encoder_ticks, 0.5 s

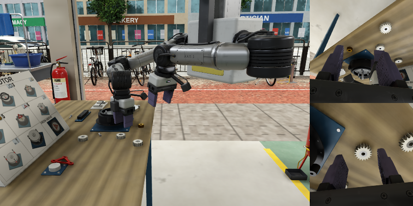R joints 72 19 -84 92 73 -91 61, 514 -25 64, 0 0 -100, -21 98 0, 54. L joints 89 42 -92 124 89 -74 -3, 419 102 170, 2 -25 -97, 100 9 0, 60. Torso joints 335. Base. Camera 880 806 399, -51 -82 -27, -85 53 -1
2865,2262,1094,3098,2877,1014,2737,54,3065,2529,1000,3458,3062,1209,2012,60,335,0,0,2048

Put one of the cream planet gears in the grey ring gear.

2836,2239,1074,3022,2849,1060,2633,54,3065,2529,1000,3458,3062,1209,2012,60,335,0,0,2048
